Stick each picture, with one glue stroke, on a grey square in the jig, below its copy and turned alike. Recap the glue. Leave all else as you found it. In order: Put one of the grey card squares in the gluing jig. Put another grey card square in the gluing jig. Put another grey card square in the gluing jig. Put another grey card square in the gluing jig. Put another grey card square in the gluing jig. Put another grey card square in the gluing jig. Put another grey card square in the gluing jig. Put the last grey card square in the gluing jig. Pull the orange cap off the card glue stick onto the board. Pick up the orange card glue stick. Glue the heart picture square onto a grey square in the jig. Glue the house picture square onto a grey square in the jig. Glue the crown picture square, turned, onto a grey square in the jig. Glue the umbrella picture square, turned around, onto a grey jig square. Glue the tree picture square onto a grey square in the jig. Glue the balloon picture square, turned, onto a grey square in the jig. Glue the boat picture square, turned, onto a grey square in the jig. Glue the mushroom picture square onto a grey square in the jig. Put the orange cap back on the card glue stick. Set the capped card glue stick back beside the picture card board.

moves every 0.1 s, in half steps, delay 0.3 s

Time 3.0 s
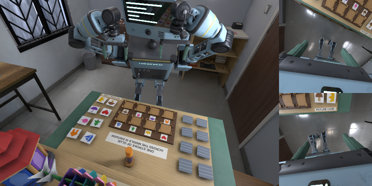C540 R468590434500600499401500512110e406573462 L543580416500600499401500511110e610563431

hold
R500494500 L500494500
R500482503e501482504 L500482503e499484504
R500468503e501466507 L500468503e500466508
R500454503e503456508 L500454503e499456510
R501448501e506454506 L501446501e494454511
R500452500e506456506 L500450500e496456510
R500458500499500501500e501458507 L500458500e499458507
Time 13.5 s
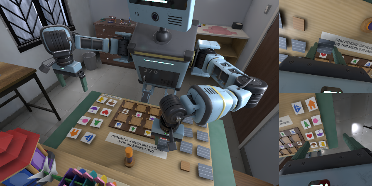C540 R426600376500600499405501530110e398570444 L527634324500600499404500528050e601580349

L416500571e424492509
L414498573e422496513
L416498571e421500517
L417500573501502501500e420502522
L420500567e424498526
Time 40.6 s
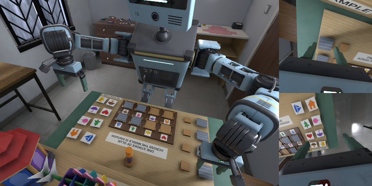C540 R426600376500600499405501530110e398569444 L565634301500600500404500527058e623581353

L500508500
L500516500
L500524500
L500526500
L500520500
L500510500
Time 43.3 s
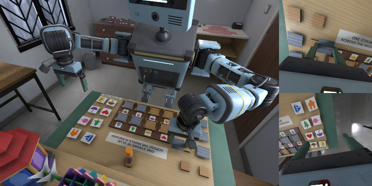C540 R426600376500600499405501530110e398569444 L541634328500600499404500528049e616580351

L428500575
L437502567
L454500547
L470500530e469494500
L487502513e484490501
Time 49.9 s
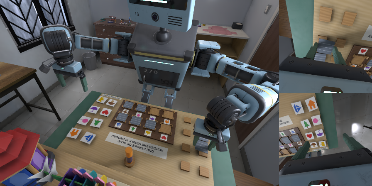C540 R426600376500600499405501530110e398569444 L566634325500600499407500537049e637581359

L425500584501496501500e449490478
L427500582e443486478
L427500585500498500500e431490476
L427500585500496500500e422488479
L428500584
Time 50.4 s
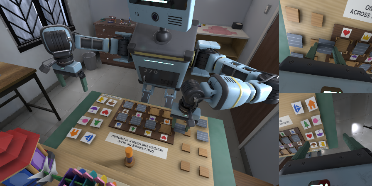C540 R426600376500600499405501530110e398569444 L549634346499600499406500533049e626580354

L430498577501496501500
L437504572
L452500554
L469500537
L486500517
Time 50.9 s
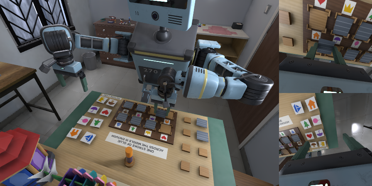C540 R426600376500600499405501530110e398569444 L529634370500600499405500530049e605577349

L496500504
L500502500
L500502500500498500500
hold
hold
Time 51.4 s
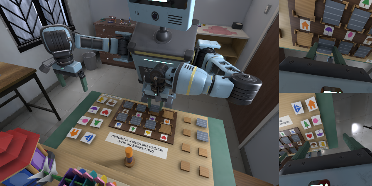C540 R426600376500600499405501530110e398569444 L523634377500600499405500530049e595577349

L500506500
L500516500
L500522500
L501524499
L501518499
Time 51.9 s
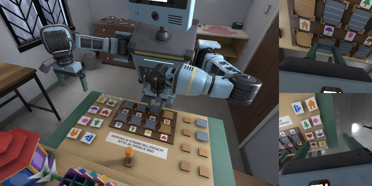C540 R426600376500600499405501530110e398569444 L523635377500600499404500529049e595577349

L500510500499500501509
hold
hold
hold
hold
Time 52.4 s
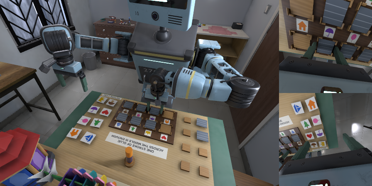C540 R426600376500600499405501530110e398569444 L523640377499600499404500529058e595580348

L500492500
L500484500e501482501
L503474497
L511468491
L537476474
L565490457
L583498444
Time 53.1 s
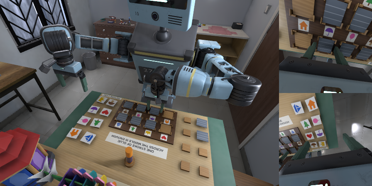C540 R426600376500600499405501530110e398569444 L523637377499600499404500529058e595577349

L590502440501502499500
L592502439
L592502439e601506535
L593502437
L593502437500502500500
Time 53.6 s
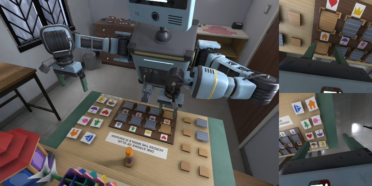C540 R427600376500600499405501530110e398569444 L540633365499600499405499530058e616578351

L592502439
L587502443
L573502452499500499500
L554502463
L531502477
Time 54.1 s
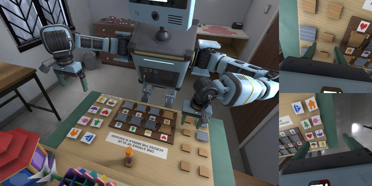C540 R426600376500600499405501530110e398569444 L562634350499600500405499531058e641581361

L514502489
hold
L500500500
hold
hold
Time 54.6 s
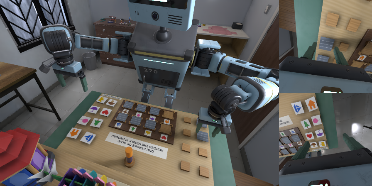C540 R426600376500600499405501530110e398569444 L577634339499600499405500531058e649583367

hold
L499508501
L497516503
L496524501e497500497
L497526500
L497520500
L499510501
hold
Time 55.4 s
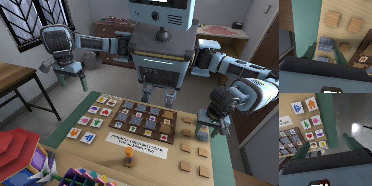C540 R426600376500600499405501530110e398569444 L576637339500600499405500531058e649584367

hold
L500500500500500500489
hold
hold
hold
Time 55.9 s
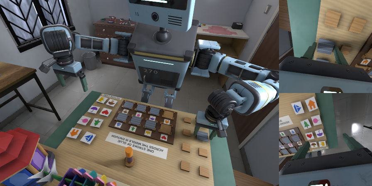C540 R426600376500600499405501530110e398569444 L576640340500600499405500531058e649584367

hold
L500492500500500500497
L500484500
L494474500
L486468503
L456476507
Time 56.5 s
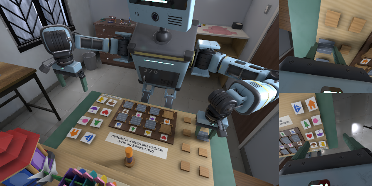C540 R426600376500600499405501530110e398569444 L576640340500600499405500531050e649584367

L425488516500498500500
L404496520e421488450
L394500522e412488450
L393500520e405490454
L397500522e408490462
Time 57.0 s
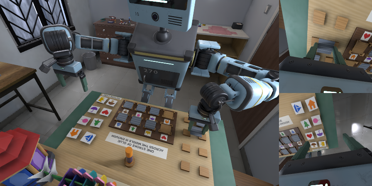C540 R426600376500600499405501530110e398569444 L564634342500600499405500530049e642582362

L411498519499498501500
L431502516
L458502509
L480500503
hold
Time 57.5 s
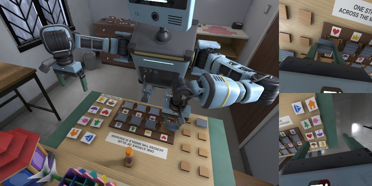C540 R426600376500600499405501530110e398569444 L538634348500600498404500530049e617579351

L500502500
hold
hold
hold
L500506500
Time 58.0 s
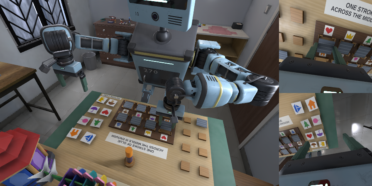C540 R426600376500600499405501530110e398569444 L534634349499600498404500530049e612579350

L500516500
L500522500
L500524500
L500518500
L500510500500500500509
hold
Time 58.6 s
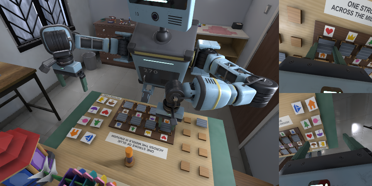C540 R426600376500600499405501530110e398569444 L534637349499600498404500530049e612581350

hold
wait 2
L501494499
L501484499
L504472501
L513468504
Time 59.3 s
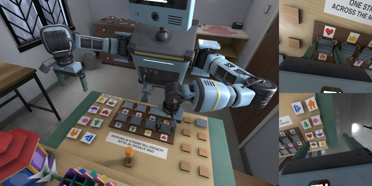C540 R426600376500600499405501530110e398569444 L534639349499600498404500530058e612582350

L544478510501502501500
Re500502500 L575490515501504499500e574494522
L598500521501504499500e596498533
L605502525500506500500e601506543
L608502525500506500500e609508555
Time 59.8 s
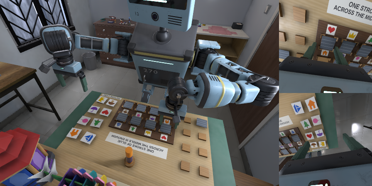C540 R426600376500600499405501530110e398569444 L538633350499600499405499530058e616580351

L606502523501506499500e602506562
L602502522501506499500
L591502522
L568502517500502500500
L542502508
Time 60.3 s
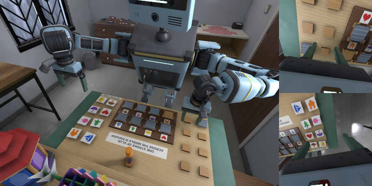C540 R426600376500600499405501530110e398569444 L566634355499600499406500535058e644581363

L520502503500502497500
L507502501
hold
hold
hold
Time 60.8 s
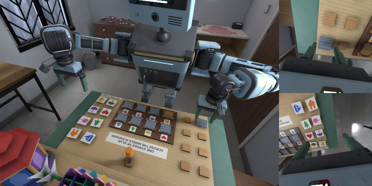C540 R426600376500600499405501530110e398569444 L582634359499600499407500537058e658583376

L499508499
L499518499
L500526500
L500526500
L501520501
L500510500
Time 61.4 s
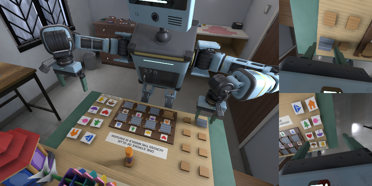C540 R426600376500600499405501530110e398569444 L582636359500600499407501537058e658584375

L500504500
hold
hold
L500500500500500500489
hold
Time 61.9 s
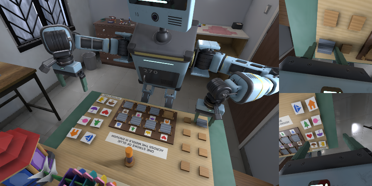C540 R426600376500600499405501530110e398569444 L582641359500600499407500537058e658585375

hold
hold
L500498500
L500492500500500500497
L499484501
L496474501
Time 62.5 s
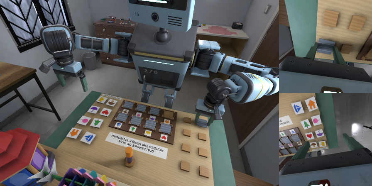C540 R426600376500600499405501530110e398569444 L582641359500600499407500537050e658585375

L486468503
L458476512501498501500
L427490523501496501500e443480444
L404498529500494500500e420478430
L397498530500494500500e401480427
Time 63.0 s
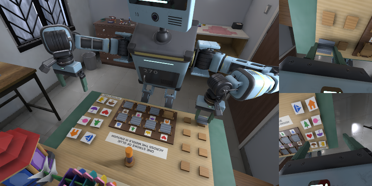C540 R427600376500600499405501530110e398569444 L580635359500600499407500537049e657584374

L396500532500494500500
L398500532500494500500
L414500527500494503500
L434500522500496503500
L460500512
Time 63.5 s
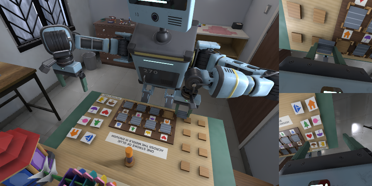C540 R426600376500600499405501530110e398569444 L554634368500600499405500532049e634579358

L480500506
hold
L500502500500500500500
hold
hold
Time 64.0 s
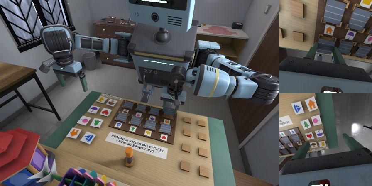C540 R426600376500600499405501530110e398569444 L541634372499600499405499530049e616578351

hold
L500508500
L499516499
L499522499
L499524499e499506499
L500518500
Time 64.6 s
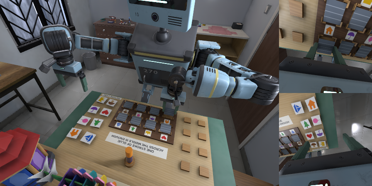C540 R426600376500600499405501530110e398569444 L542635372499600499405499530049e616579351

L500508500500498500509
L500504500
L500502500500500500500
hold
R501500499500500500460 L500498500
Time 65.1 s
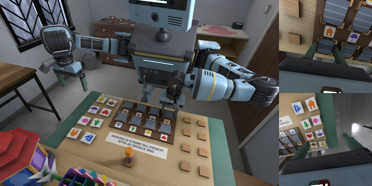C540 R426600376500600499405501530110e398569444 L541640372499600499404500529058e616580351

R510502490500500500460 L500492500
R524504479499500501460 L500484500
R546510459496500501463 L500474500
R569514439493500501500 L500468500
R580514427492500503500 L500476500
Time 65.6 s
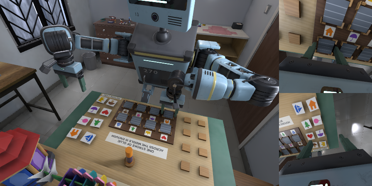C540 R427600375500600499405501530087e398569443 L541639372499600499404500530058e616580351

R583514425492500503500e545488426 L500490497
R582516426490500501500e549486430 L501498499
R582516426490500501500 L500500500
R580516427490500504500
R582514426489498503500
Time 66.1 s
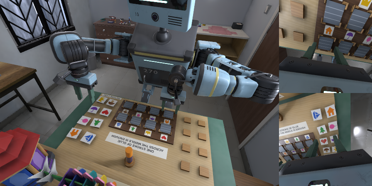C540 R444603359498600494405500530050e407567427 L541633372499600499404500529058e616577351

R583516425490498501500
R582514426490500501500
R583514425492500503500
R580514425492500503500
R582514426490500501500e593498451
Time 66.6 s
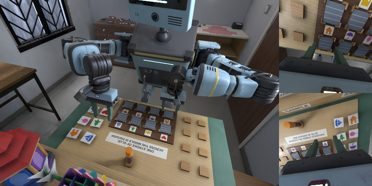C540 R466607339496599485405501530050e423566408 L541633372499600499404500529058e616577351

R576514432490500501500e589502461
R559510446492500503500
R542508460493500501500
R523504477
R508502489
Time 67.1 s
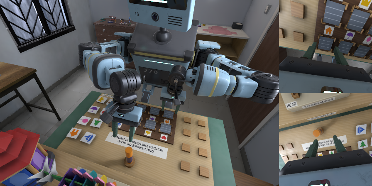C540 R490611317494597478405501530050e447567393 L541633372499600499404500529058e616577351

hold
R499500499
hold
hold
hold
R499510499
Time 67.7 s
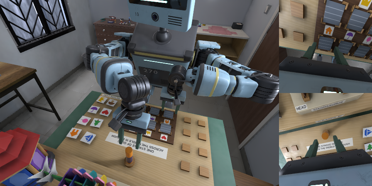C540 R494612313493597475405501530050e455569390 L541633372499600499404500529058e616577351

R499520496
R499530493
R499536490
R499538490
R497532492
R500520494
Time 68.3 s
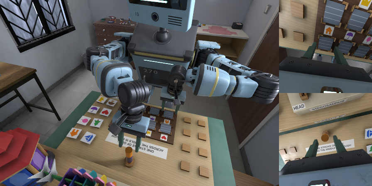C540 R494617312493597475405501530050e455571390 L541633372499600499404500529058e616577351

R500510497500500500466
hold
hold
hold
R500498500 L500498500501500501494
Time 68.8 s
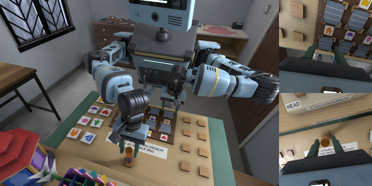C540 R493623310493597475405501530034e456574389 L541633372499600499404500529058e616577351

R500492500 L497492497501500507500
R500484500 L494484492501502516500
R501470499 L489466480506504531500
R501462501499500499500 L483450472510504544500
R504464513499504490500 L481440468510504552500
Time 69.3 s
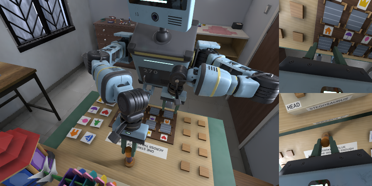C540 R493622310493597475405501530025e456574389 L541632371496600500405496530052e617577351

R504470524500506477500 L480438469510504555500
R504468535500510460500 L480434466510506555500e568524536
R507464547500512449500 L480434466512506554500e552522532
R509460551500514446500 L481434468512504554500
R510460552500514446500 L483432469510504555500
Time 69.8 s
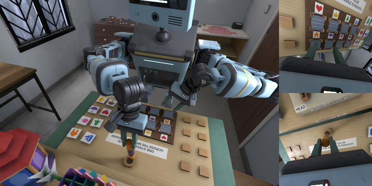C540 R494613313504597474406512533025e452571391 L536618364454588510417454531052e635583358

R510458552500514446500 L484430468510506555500
R507456552500514443500 L486430466510506555500
R507456552500514443500 L486430466512504554500
R506456551500514443500e434542553 L486430466512504554500
R507452549498512445500e439538555 L487432468510506552500e489542497
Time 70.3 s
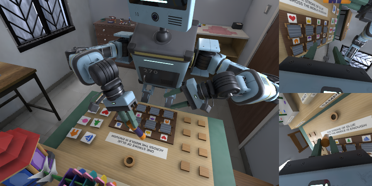C540 R497602327545584469428555543025e428576401 L531599355419554522452417528052e647590365

R506452551498512445500 L490436470509506548500e479550493
R505450549498514445500 L484448479507504538500e469554489
R502454549501514445500 L479468490506502525500e463554486
R502452547498512448500 L470482502503502514500e466536486
R502456544500512452500 L468494507e469520486
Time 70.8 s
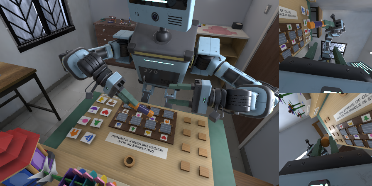C540 R498589341576551459470583548025e410587417 L528581346405509529496402520052e645602365

R500466534500508463500 L473500507500500503500e482508490
R500478523500506475500 L486502506e493502496
R501490510500504486500 L494500503e496500499
R501494504
hold
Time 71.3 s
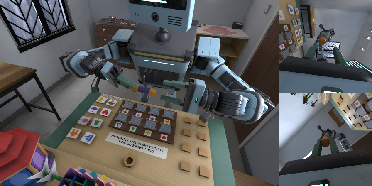C540 R498578352585516451511587548025e402596431 L521577347405499530506402517052e637610362

L500502500
R501500499
hold
hold
hold
L493500501
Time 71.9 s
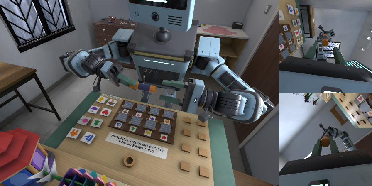C540 R499577353585513449516586548025e401597433 L521577347405499530506402517052e637610362

L484500504
R500500500499500499500 L473500507
L466500509
L462502507
L463502509
L468500507
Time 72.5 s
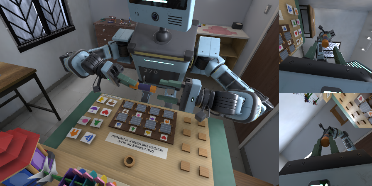C540 R499577352585512449516587547025e401597433 L518577348405499530506402517052e634610361

L473500507
L483500503
L492500503
hold
hold
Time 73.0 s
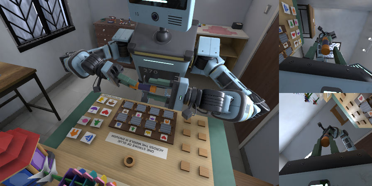C540 R499577352585512449516587547025e401597433 L509578350405499530506402517052e628610358

L500500500500500500463
hold
hold
hold
hold
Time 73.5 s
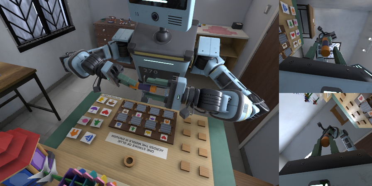C540 R499577352585512449516587547025e401597433 L508578351405499530506402517045e627610357

hold
R499500501
R493500501
R486500503
R475500506
R466500509
R458498512
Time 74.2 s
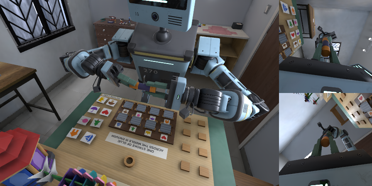C540 R498577353585512449516587547025e401597433 L508578351405500530506402517024e627610357

R469500511
R475500509
R479500504
R486500503
R493500501 L500500500
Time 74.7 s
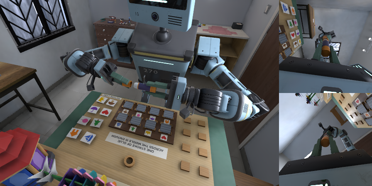C540 R491577355585512449516587547025e398599439 L508577351405499530506402517024e627610357

R496500501
hold
hold
hold
hold
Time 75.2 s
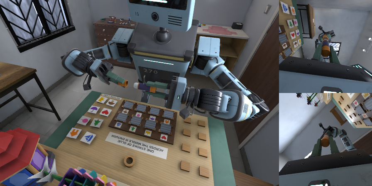C540 R487577356585512449516587547025e398600441 L508578351405499530506402517024e627610357

R499508496501498507500 L503508500500500494500
R497520489501496516500 L506518500499500484500
R494542477500492531500 L510534501494498469500e523446497
R490560468500488545500 L517548503491496455500
R486570463502486552500 L521558501490494448500
R484572462502486555500 L523560500490494445500
